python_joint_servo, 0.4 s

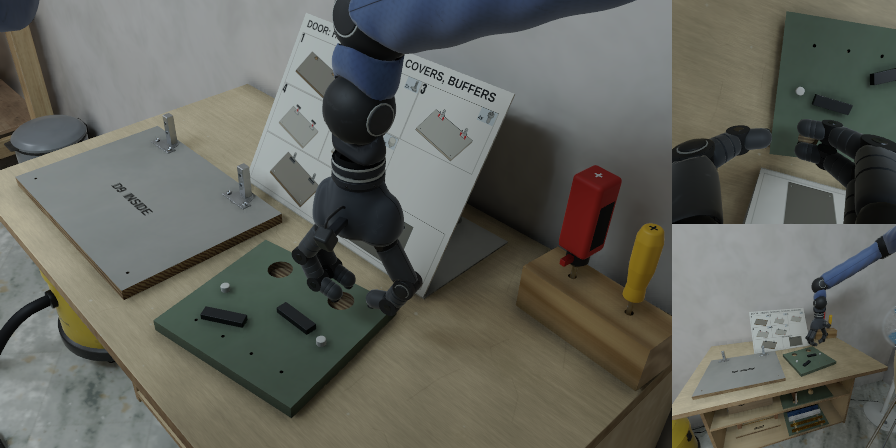R joints 92 61 -122 121 -63 -14 70, 556 -387 68, -1 0 -100, 24 97 0, 28, tips 0 -26 158, 15 25 160, -15 24 160. Torso joints 878. Base. Camera -70 -588 662, 76 28 -59, 33 -94 -1
arm.servo_j([1.604, 1.070, -2.125, 2.106, -1.107, -0.245, 1.217])
arm.gripper.move(0.028)
arm.move_thumb(0.000, -0.026, 0.158)
arm.move_index(0.015, 0.025, 0.160)
arm.move_middle(-0.015, 0.024, 0.160)
torso.move(0.878)
base.move(0.000, 0.000, 0.000)

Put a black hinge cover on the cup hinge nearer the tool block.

arm.servo_j([1.598, 1.017, -2.120, 2.122, -1.113, -0.253, 0.978])
